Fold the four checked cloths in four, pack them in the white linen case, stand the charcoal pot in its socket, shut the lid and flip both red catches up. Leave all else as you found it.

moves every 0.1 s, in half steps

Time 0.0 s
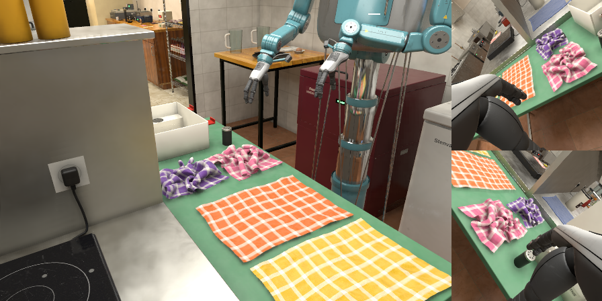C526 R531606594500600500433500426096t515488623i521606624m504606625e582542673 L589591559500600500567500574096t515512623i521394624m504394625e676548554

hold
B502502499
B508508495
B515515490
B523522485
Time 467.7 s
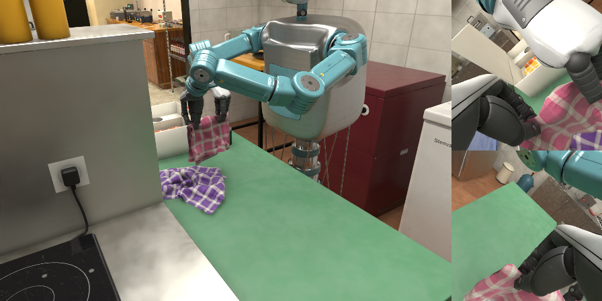C526 R493598518500600500546500411000t511535625i517549625m504551627e474570606 L471598505500600500560500420000t516463624i521449625m505451624e550570487

B500437500
B500441500
B500446500
B500451500
B500457499
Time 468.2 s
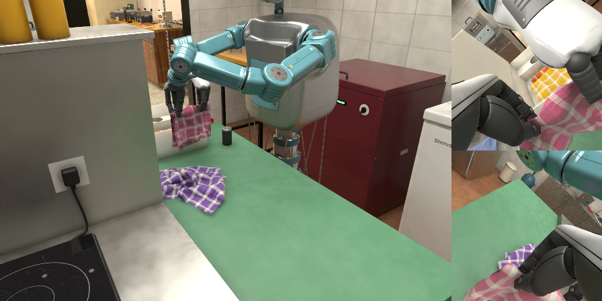C526 R477598546500600500546500411000t511535625i517549625m504551627e457570634 L455598532500600500560500420000t516463624i521449625m505451624e534570514

B500464499
B500472500
B500479501
B500487500
hold
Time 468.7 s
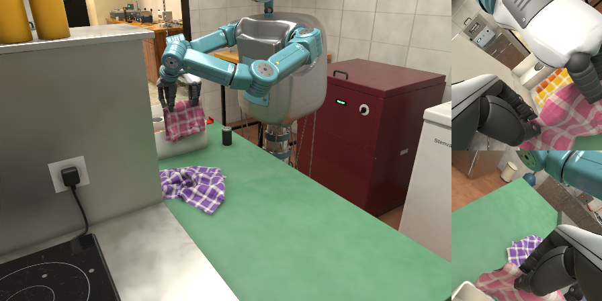C526 R469598558500600500546500411000t511535625i517549625m504551627e450570646 L447598545500600500560500420000t516463624i521449625m505451624e526570527

hold
hold
hold
hold
hold
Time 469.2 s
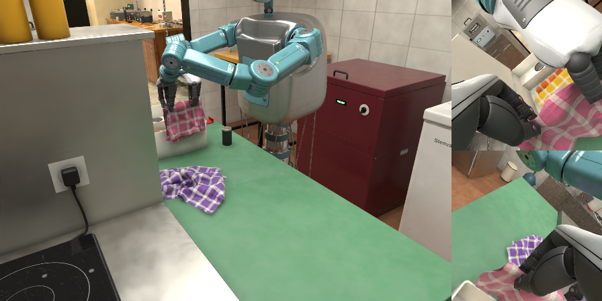C526 R469598558500600500546500411000t511535625i517549625m504551627e450570646 L447598545500600500560500420000t516463624i521449625m505451624e526570527

hold
hold
R490506513 L490508513
R481514525 L480516526
R478520530 L476522531
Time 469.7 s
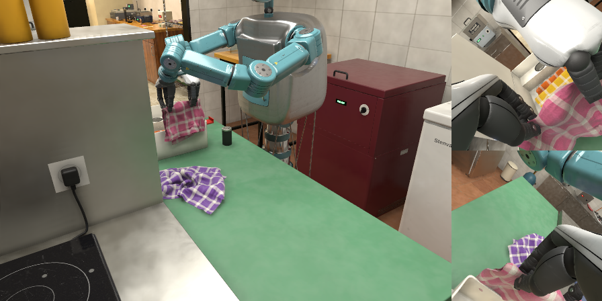C526 R467600560500600500546500411000t511535625i517549625m504551627e449571649 L445600547500600500560500420000t516463624i521449625m505451624e525571528

R479522529 L479524529
R484526525 L483526526501498502500
R486528524 L486528524
R486534524 L487532523
R486536521 L487534523500498500500
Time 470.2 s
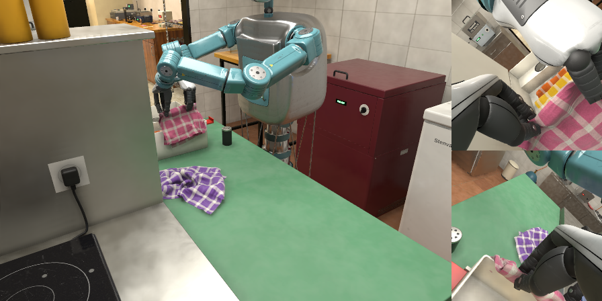C526 R463607567500600500546500411000t511535625i517549625m504551627e447576657 L441607554500600500561500421000t516463624i521449625m505451624e522574533

R488538520 L488536520
R488536520 L488536520
R488536520 L488538520500498500500
R488536520 L488536520
R489536521 L488536520498498501500
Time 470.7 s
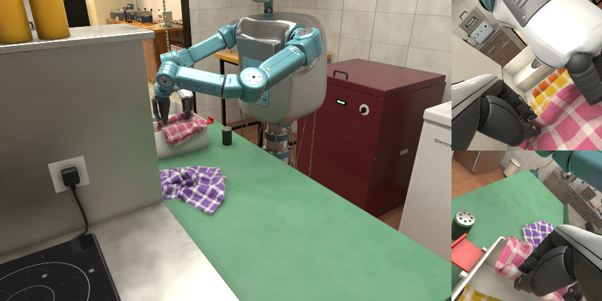C526 R460616573500600500546500411000t511535625i517549625m504551627e446582663 L437616559500600500562500422000t516463624i521449625m505451624e520578537

R489536521 L489536521500496500500
R487536523 L487536523
R487534523 L487534523500498500500
R486530524 L486532524498496501500
R486528524 L485528527
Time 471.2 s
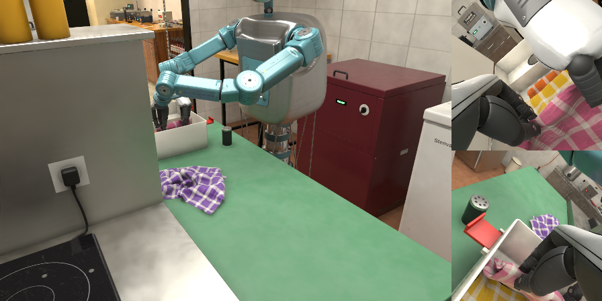C526 R456626579500600500546500411000t511535625i517549625m504551627e447586669 L434626565500600500564500423000t516463624i521449625m505451624e518582542

R484526528 L484524528500496500500
R482524529 L482524529501496502500
R481522530 L481522530500496500500
R480520533 L482520532500496500500
R479518535 L480516533500496500500
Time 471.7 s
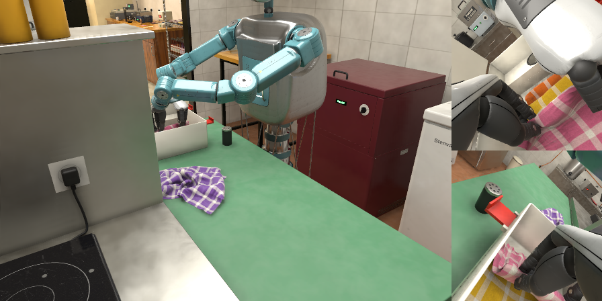C526 R451632586500600500546500411000t511535625i517549625m504551627e447589677 L429632573500600500567500426000t516463624i521449625m505451624e514583549

R479516535e498498532 L480516533500496500500
R482514535e496496531 L480514536500496500500e483488526
R483512534 L482512535498496501500e485486520
R489508521 L488508520498496501500
hold
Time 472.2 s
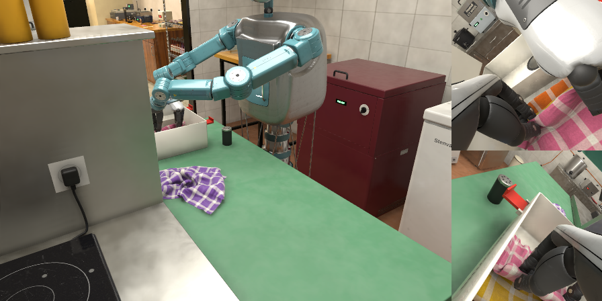C526 R447635595500600500546500411000t511535625i517549625m504551627e446589685 L425635581500600499570499428000t516463624i521449625m505451624e510581555

L500500500
hold
hold
R497506502t506525491 L498506504503498500500m500504498
R495512504t505515495i503496498m500499498 L497510505t501490496i500504498m499496500
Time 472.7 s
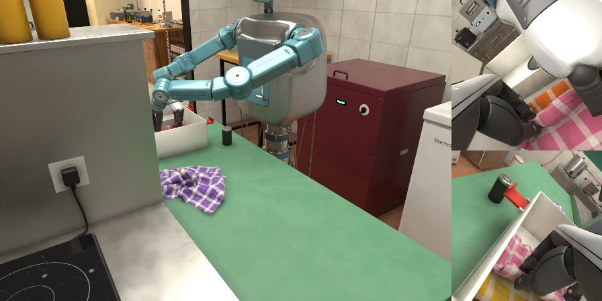C526 R446636595500600500546500411000t512535625i517549625m504551627e446589685 L425636582500600501570501429000t516463624i521449625m505451624e510581556

Rt504497499i503513501m500515500 L498508504502498499500t500506499i500487500m499487500
Rt503486499i502523501m500520499 Lt499517500i500480500m500475501
R500500500t502482499i502525499m500517499 L499500498t499520501i499481500m500480501
Rt500487500i501516499m500512499 Lt499513501i500486500m500488501
Rm500506500 Lm500496500
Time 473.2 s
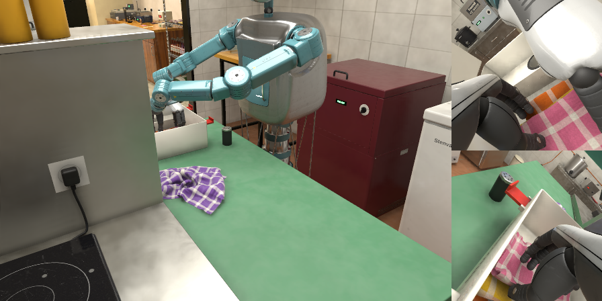C526 R446637595500600500546500411039t515520624i521574625m504573625e446589685 L424637582500600501571500429039t515481624i521427625m504427626e509581557

Ri500501500 Lt500501500
hold
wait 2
R497470500 L500470500e501480479
R497440500 L500440500498500501500e503466465
R498422501500502500500 L503424498498498501500
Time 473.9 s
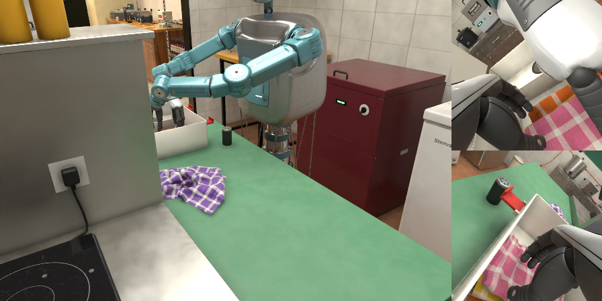C526 R446631595500600500546500411041t515519624i521574625m504575625e445587685 L424631582500600500571500429040t515481624i521425625m504426625e509578553

R501422504500506500500 L507424499500496500500
R499420506500510500500 L511420494500494500500
R501422507500512500500 L517420489500492500500
R502434509499512498500 L522434485500490500500
R502452509499514498500 L523452484502488499500
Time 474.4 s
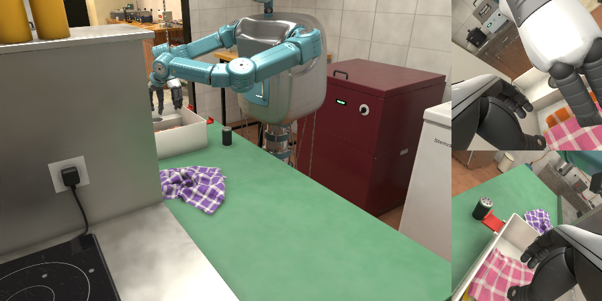C526 R446611597500600500538500407041t515519624i521574625m504575625e442579687 L428611580499600500575500434040t515481624i521425625m504426625e512571543

R503468510502520499500 L525468483502482499500
R503478510502526499500 L528478481500476500500
R506484513500530500500 L531484475500474500500
R505486516500530500500 L533486474500472500500
R505486519500530500500 L536486472500472500500
